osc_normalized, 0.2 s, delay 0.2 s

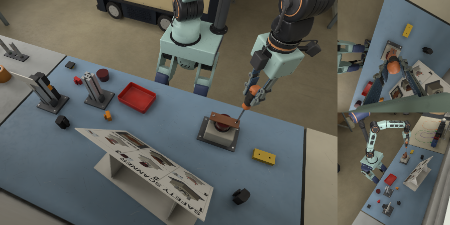R 396 332 1096, 0 1 -100, 77 64 1, 31. Base. Camera 828 237 1573, -49 -20 -84, -37 93 0

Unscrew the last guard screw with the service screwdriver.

[-0.004, -0.005, 0.000, -0.001, -0.002, 0.648, 1.00, 0.000, 0.000, 0.000]
